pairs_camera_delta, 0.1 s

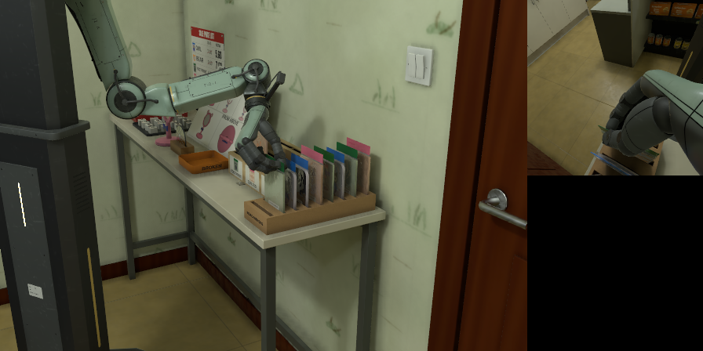R 30 -21 1464, 57 82 -6, -74 48 -48, 0, tips 20 40 149, 26 52 139, 7 55 139, -13 49 80. Base. Camera 1472, -1 -94 -34

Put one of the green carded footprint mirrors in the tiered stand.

position x=-2 y=-13 z=-7 rotation rx=+0.0 ry=+0.0 rz=-0.1 thumb thumb_x=+3 thumb_y=+21 thumb_z=-7 index index_x=+0 index_y=-8 index_z=-5 middle middle_x=-1 middle_y=-7 middle_z=-4 ring ring_x=+0 ring_y=+0 ring_z=+0
